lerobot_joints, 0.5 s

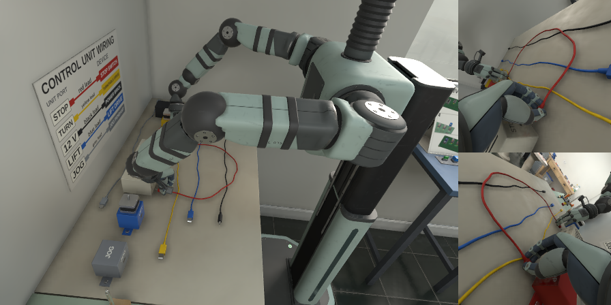R joints 98 23 9 68 -28 -45 -103, 502 -218 15, 1 0 -100, -18 98 -1, 6, tips 13 28 105, 21 47 106, 6 47 105, -8 35 51. L joints 96 6 20 68 -18 -38 -100, 499 46 13, 2 0 -100, 31 95 1, 6, tips 13 -30 105, 19 -49 105, 4 -48 106, -8 -34 49. Torso joints 776. Base. Camera 339 646 660, -3 -79 -61, -99 -5 11
{"right_j1.pos": 97.9, "right_j2.pos": 23.1, "right_j3.pos": 8.8, "right_j4.pos": 68.3, "right_j5.pos": -28.2, "right_j6.pos": -44.8, "right_j7.pos": -103.0, "right_grip.pos": 7, "right_thumb_x.pos": 12.6, "right_thumb_y.pos": 28.4, "right_thumb_z.pos": 104.6, "right_index_x.pos": 20.6, "right_index_y.pos": 46.8, "right_index_z.pos": 105.7, "right_middle_x.pos": 5.6, "right_middle_y.pos": 47.1, "right_middle_z.pos": 105.1, "right_ring_x.pos": -8.2, "right_ring_y.pos": 34.8, "right_ring_z.pos": 51.1, "left_j1.pos": 95.8, "left_j2.pos": 5.5, "left_j3.pos": 20.2, "left_j4.pos": 68.3, "left_j5.pos": -18.1, "left_j6.pos": -38.2, "left_j7.pos": -99.6, "left_grip.pos": 7, "left_thumb_x.pos": 12.9, "left_thumb_y.pos": -30.3, "left_thumb_z.pos": 104.8, "left_index_x.pos": 19.1, "left_index_y.pos": -48.6, "left_index_z.pos": 104.9, "left_middle_x.pos": 4.1, "left_middle_y.pos": -48.3, "left_middle_z.pos": 105.9, "left_ring_x.pos": -8.2, "left_ring_y.pos": -33.6, "left_ring_z.pos": 49.2, "t1.pos": 775.7, "forward.pos": 0.0, "left.pos": 0.0, "turn_left.pos": 0.0}

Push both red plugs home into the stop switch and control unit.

{"right_j1.pos": 102.4, "right_j2.pos": 22.8, "right_j3.pos": 6.6, "right_j4.pos": 74.1, "right_j5.pos": -27.7, "right_j6.pos": -42.3, "right_j7.pos": -103.1, "right_grip.pos": 0, "right_thumb_x.pos": 13.7, "right_thumb_y.pos": 36.8, "right_thumb_z.pos": 102.4, "right_index_x.pos": 19.3, "right_index_y.pos": 41.7, "right_index_z.pos": 103.8, "right_middle_x.pos": 5.0, "right_middle_y.pos": 42.2, "right_middle_z.pos": 102.7, "right_ring_x.pos": -8.2, "right_ring_y.pos": 34.9, "right_ring_z.pos": 51.1, "left_j1.pos": 100.4, "left_j2.pos": 5.7, "left_j3.pos": 19.9, "left_j4.pos": 74.4, "left_j5.pos": -17.7, "left_j6.pos": -35.4, "left_j7.pos": -98.8, "left_grip.pos": 0, "left_thumb_x.pos": 14.7, "left_thumb_y.pos": -51.4, "left_thumb_z.pos": 96.2, "left_index_x.pos": 17.9, "left_index_y.pos": -40.2, "left_index_z.pos": 101.7, "left_middle_x.pos": 4.2, "left_middle_y.pos": -37.5, "left_middle_z.pos": 101.0, "left_ring_x.pos": -8.2, "left_ring_y.pos": -35.6, "left_ring_z.pos": 46.5, "t1.pos": 775.6, "forward.pos": 0.1, "left.pos": 0.0, "turn_left.pos": 0.0}
